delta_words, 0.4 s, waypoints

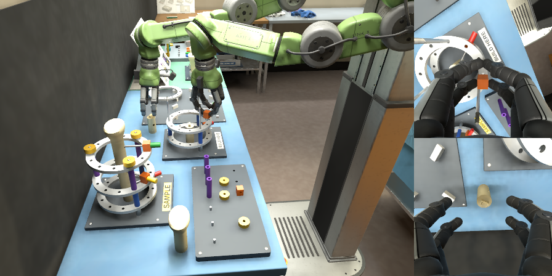R -210 475 945, -9 100 -3, 8 -2 -100, 82, tips 19 -54 147, 18 43 147, -18 46 147, -18 -43 146. L 6 431 843, 8 99 13, 90 -1 -45, 0, tips 18 6 146, 18 -7 146, -18 -15 147, -18 15 146. Base. Camera 564, 0 54 84, 100 0 0

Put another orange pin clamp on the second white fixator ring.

R down 8 near 1 tipaway 0 close 26t500516500i500488500m500488500r500512500 L down 9 near 1 tipleft 1t500498499i500504499m500505498r500495498 B500500500
